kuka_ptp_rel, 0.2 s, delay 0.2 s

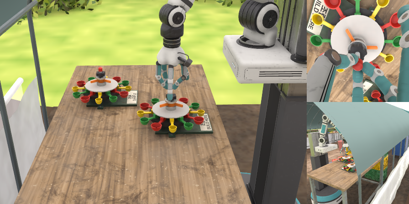R joints -27 9 133 0 37 49, 393 169 164, 0 0 -100, 92 -39 0, 11, tips 0 -13 145, 91 -29 145, 8 11 145, -8 11 146, -90 -29 144. Torso joints 725. Base. Camera 462 1385 722, 0 -89 -46, -100 1 -1

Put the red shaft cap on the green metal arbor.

PTP_REL {A1 -0.01, A2 0.53, A3 0.09, A4 0.00, A5 -0.62, A6 0.00}
GRIP(0.0)
